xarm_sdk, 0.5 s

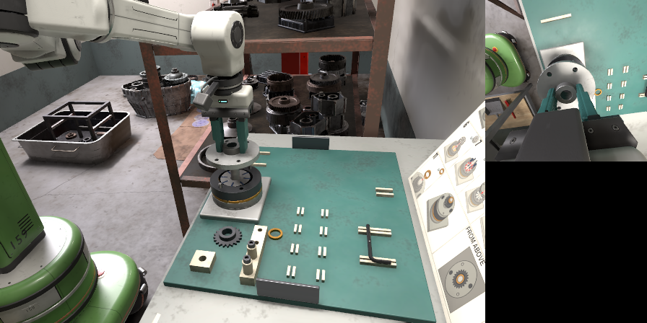R 706 -24 154, 0 0 -100, 100 -2 0, 40. Base. Camera 893 -651 507, -22 83 -52, 97 21 -8
arm.set_servo_cartesian([705.8, -23.8, 154.0, -179.7, 0.0, 88.8])
arm.set_gripper_position(358)
base.move(0.0, 0.0, 0.0)

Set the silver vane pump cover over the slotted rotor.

arm.set_servo_cartesian([706.5, -24.4, 148.7, -179.8, 0.0, 88.7])
arm.set_gripper_position(0)
base.move(0.1, 0.0, 0.0)
